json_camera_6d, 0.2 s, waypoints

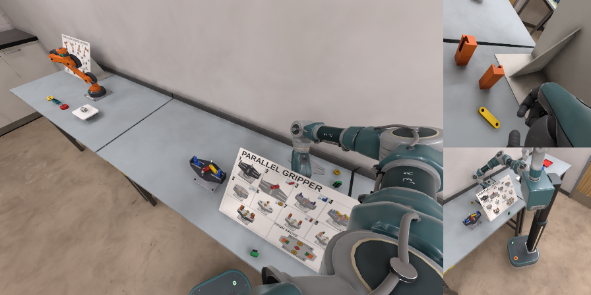R 329 134 731, -4 65 76, 5 76 -65, 11, tips 17 28 107, 17 65 108, 7 44 74, -10 40 66, -21 39 60. Base. Camera 1515, 0 -65 -76
{"arm": {"position": [0.329, 0.134, 0.731], "rotation": [0.998, -0.009, 0.060, 0.045, 0.763, -0.645], "gripper": 0.011, "thumb": [0.017, 0.028, 0.107], "index": [0.017, 0.065, 0.108], "middle": [0.007, 0.044, 0.074], "ring": [-0.010, 0.040, 0.066], "little": [-0.021, 0.039, 0.060]}, "base": [0.000, 0.000, 0.000]}

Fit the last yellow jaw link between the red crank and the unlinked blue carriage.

{"arm": {"position": [0.351, 0.152, 0.735], "rotation": [0.994, 0.094, -0.061, -0.111, 0.759, -0.642], "gripper": 0.012, "thumb": [0.017, 0.028, 0.107], "index": [0.018, 0.065, 0.108], "middle": [0.007, 0.044, 0.074], "ring": [-0.010, 0.040, 0.066], "little": [-0.021, 0.039, 0.060]}, "base": [0.000, 0.000, 0.000]}
